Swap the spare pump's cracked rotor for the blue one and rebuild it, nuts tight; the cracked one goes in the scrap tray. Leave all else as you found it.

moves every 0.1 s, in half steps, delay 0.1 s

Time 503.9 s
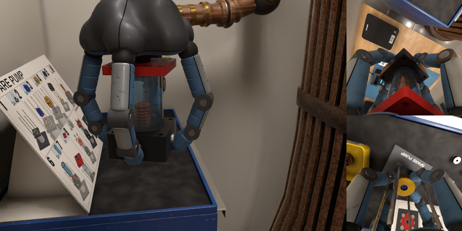C518 R469579495500600500458500409042t500469679i530500679m500531678r468500679e568495526 L488541349500600500518500598065t500541679i542500678m500456678r457501678e589459322

Rt500509496i486499494m500488495r514500494 L500496525t499474488
R502496501t500503498i495500498m500496498r505500498 L495496550
R501474502t500499500i501500500m500501500r499500500 L492496577
R501444502t500499500i501500500m500501500r499500500 L490496592t499473487
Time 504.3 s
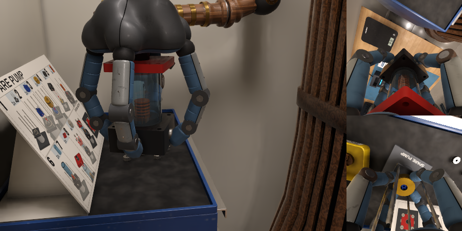C518 R469578495500600500458500409044t500468679i531500679m499532678r468500679e568495526 L487541356500600500518500598065t500541679i542500678m500456678r457501678e587460324

R503416503t500498500i502500500m500502500r498500500 L488498605e457528530
R503400503t500498500i502500500m500502500r498500500 L489498609e454530533
R501394502t500495500i507500500m500506500r495500500 L489496609t499474488e452534539
R505396505t500493500i508500500m500507500r494500500 L487498608e451534545
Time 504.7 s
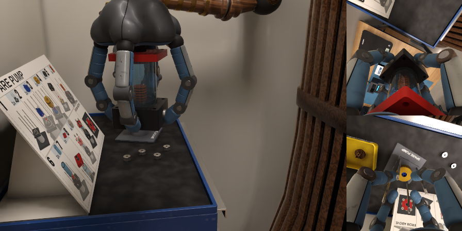C518 R469559495499600500458500409049t500466679i533500679m499534678r465500679e569494526 L485541378500600500518500598065t500541679i542500678m500456678r457501678e579467331

R526412519 L487498608e449534551
R552434539 L487498610t499473487m500534484e450534555
R583464562e571492536 L489496611e451534559
R605490580e601484550 L491496611e452532564
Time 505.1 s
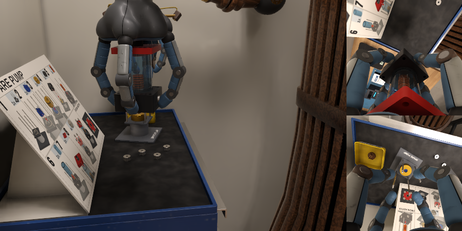C518 R476542500499600500458499409061t500460679i540500679m499541678r460500679e573494528 L481541402501600500518500598065t500541679i542500678m500456678r457501678e568474342

R613512586 L491496611t499474488e453530568
R612526584 L489496609e454528572
R600544574 L488498605e457524573
R590558568 L486500598t499473487e460520572
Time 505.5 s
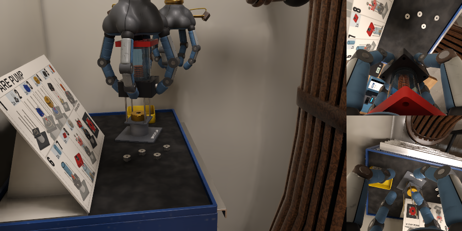C518 R500545518499600500458499409062t500460679i541500679m499541678r460500679e599489538 L479541426501600500518500598065t500541679i542500678m500456678r457501678e558481357

R580562559 L486500590e464516565
R571558552 L488498582e468512558
R566552547 L490498574t499474488e468506549
R563548542 L493496571e467502545
